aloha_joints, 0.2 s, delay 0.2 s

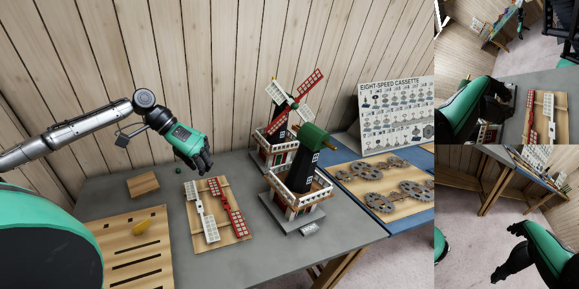R joints -58 10 37 108 76 -37 -57, 115 -449 791, 1 1 -100, 100 0 1, 96, tips 15 -12 123, 21 106 124, 4 106 125, -13 107 122, -28 104 102. L joints 19 75 -14 108 114 -72 -80, 409 285 1105, 26 -10 -96, 7 99 -9, 17, tips 15 -31 124, 24 -63 125, 6 -63 125, -10 -40 66, -21 -39 60. Torso joints 392. Base. Head 29 34. Camera 84 43 1468, 72 40 -57, 48 -88 -1
[0.325, 1.309, -0.250, 1.893, 1.995, -1.265, -1.399, 0.18, 0.015, -0.031, 0.124, 0.024, -0.063, 0.125, 0.006, -0.063, 0.125, -0.010, -0.040, 0.066, -0.021, -0.039, 0.060, -1.015, 0.183, 0.639, 1.890, 1.327, -0.644, -0.999, 1.00, 0.015, -0.012, 0.123, 0.021, 0.106, 0.124, 0.004, 0.106, 0.125, -0.013, 0.107, 0.122, -0.028, 0.104, 0.102, 0.392, 0.000, 0.000, 0.000, 0.499, 0.600]

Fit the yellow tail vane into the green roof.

[0.051, 1.716, -0.394, 1.826, 2.488, -1.130, -2.166, 0.18, 0.015, -0.031, 0.124, 0.024, -0.063, 0.125, 0.006, -0.063, 0.125, -0.010, -0.040, 0.066, -0.021, -0.039, 0.060, -1.015, 0.184, 0.637, 1.890, 1.325, -0.642, -0.997, 1.00, 0.015, -0.012, 0.123, 0.021, 0.106, 0.124, 0.004, 0.106, 0.125, -0.013, 0.107, 0.122, -0.028, 0.104, 0.102, 0.392, 0.000, 0.000, 0.000, 0.499, 0.600]
